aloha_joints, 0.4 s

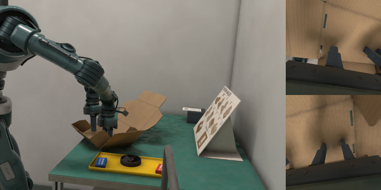R joints 61 36 -98 86 66 -64 53, 439 -177 775, 1 0 -100, 8 -100 0, 40. L joints 74 4 -117 76 79 -53 83, 420 -39 794, 3 -12 -99, 7 -99 13, 0. Torso joints 473. Base. Camera -43 -1393 1251, 47 86 -19, 88 -46 6
[1.291, 0.076, -2.037, 1.330, 1.384, -0.917, 1.447, 0.00, 1.066, 0.621, -1.713, 1.500, 1.150, -1.122, 0.922, 0.36, 0.473, 0.000, 0.000, 0.000]

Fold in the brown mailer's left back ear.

[1.325, 0.342, -2.052, 1.442, 1.288, -0.742, 1.428, 0.00, 1.052, 0.613, -1.719, 1.477, 1.144, -1.102, 0.916, 0.36, 0.471, 0.000, 0.000, 0.000]
